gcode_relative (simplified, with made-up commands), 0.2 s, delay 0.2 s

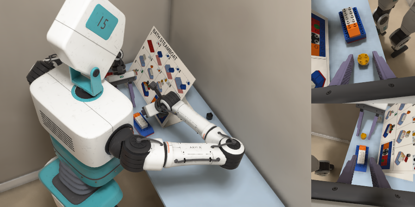R 375 21 176, 16 59 -79, 97 -25 0, 37. L 418 205 22, -25 -55 -80, -91 41 1, 54. Base. Camera -416 -739 1433, 50 45 -74, 69 -72 2

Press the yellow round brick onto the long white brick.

T2 G91 G1 X0.0 Y0.0 Z0.0 A0.0 B0.0 C0.0 S13.6
